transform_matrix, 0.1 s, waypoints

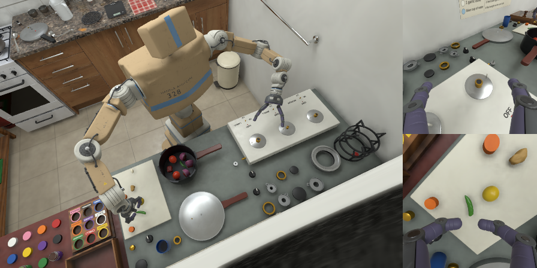R 388 -556 883, 0 0 -100, -51 86 0, 23, tips 0 -20 130, 0 20 130. L 473 271 985, 49 -69 -53, -82 -58 0, 126, tips 0 75 146, 0 -74 147. Base. Camera 757 -307 1970, -41 22 -88, 61 79 -8
right matrix: -0.861 -0.509 0.001 0.388 -0.509 0.861 0.001 -0.556 -0.002 0.001 -1.000 0.883; gripper: 0.023; thumb: 0.000 -0.020 0.130; index: 0.000 0.020 0.130
left matrix: 0.307 -0.818 0.486 0.473 -0.433 -0.575 -0.694 0.271 0.847 0.003 -0.531 0.985; gripper: 0.126; thumb: 0.000 0.075 0.146; index: 0.000 -0.074 0.147
base: 0.000 0.000 0.000

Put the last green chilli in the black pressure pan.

right matrix: -0.865 -0.501 0.000 0.387 -0.501 0.865 -0.002 -0.554 0.001 -0.002 -1.000 0.877
left matrix: 0.310 -0.815 0.490 0.472 -0.430 -0.580 -0.692 0.271 0.848 0.004 -0.530 0.985
